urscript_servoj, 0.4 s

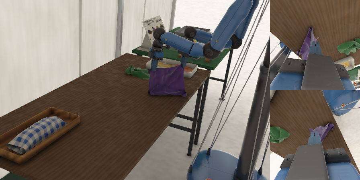R joints -36 3 103 -6 -104 152, 403 -10 973, 9 -6 -99, -88 46 -10, 2. L joints -4 15 88 3 -98 54, 543 167 974, 8 -6 -99, 75 -65 11, 2. Torso joints 837. Base. Camera -43 1965 1632, 33 -86 -40, -92 -39 7
servoj([-0.6241, 0.0595, 1.7950, -0.1004, -1.8148, 2.6522]) # right
rq_move(249) # right
servoj([-0.0769, 0.2576, 1.5424, 0.0587, -1.7120, 0.9468]) # left
rq_move(250) # left
set_torso([0.837])
set_base([0.000, 0.000, 0.0000])

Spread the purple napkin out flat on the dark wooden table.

servoj([-0.6443, 0.0540, 1.9155, -0.1643, -1.8877, 2.5501]) # right
rq_move(242) # right
servoj([-0.0179, 0.1529, 1.7939, 0.0758, -1.7967, 1.1181]) # left
rq_move(255) # left
set_base([0.000, 0.000, -0.0003])
